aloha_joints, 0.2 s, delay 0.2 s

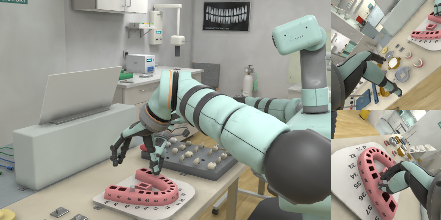R joints 85 42 -72 76 135 -70 -35, 545 -34 65, 1 2 -100, -9 100 2, 10, tips 13 27 104, 19 49 105, 6 51 105. L joints 99 131 -68 137 124 -77 56, 348 371 267, 0 0 -100, -100 0 0, 81, tips 13 10 103, 18 -89 104, 3 -90 105. Torso joints 219. Base. Camera -63 947 556, 50 -84 -23, -86 -52 2
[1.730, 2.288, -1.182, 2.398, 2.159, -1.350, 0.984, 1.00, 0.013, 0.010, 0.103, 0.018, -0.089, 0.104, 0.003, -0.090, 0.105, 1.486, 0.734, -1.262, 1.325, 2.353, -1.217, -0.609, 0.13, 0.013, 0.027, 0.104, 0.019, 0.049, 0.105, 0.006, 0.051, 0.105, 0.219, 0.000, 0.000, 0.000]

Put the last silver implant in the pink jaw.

[1.728, 2.283, -1.182, 2.397, 2.155, -1.349, 0.988, 1.00, 0.013, 0.010, 0.103, 0.018, -0.089, 0.104, 0.003, -0.090, 0.105, 1.694, 0.872, -1.620, 1.697, 1.557, -0.706, 0.660, 0.00, 0.013, 0.042, 0.099, 0.018, 0.043, 0.102, 0.005, 0.041, 0.101, 0.219, 0.000, 0.000, 0.000]
